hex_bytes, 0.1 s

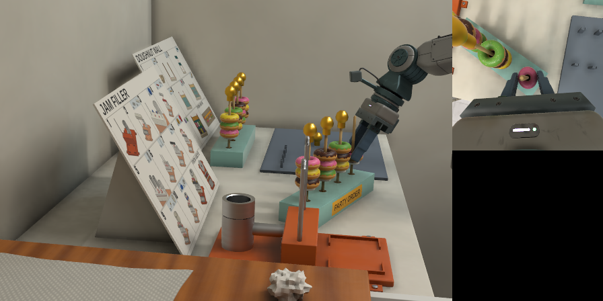R 286 398 1435, -49 86 -10, -12 5 99, 41. Base. Camera 485, 1 27 96, 100 -2 0

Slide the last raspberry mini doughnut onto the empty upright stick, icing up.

8008008008008008007E7800800800
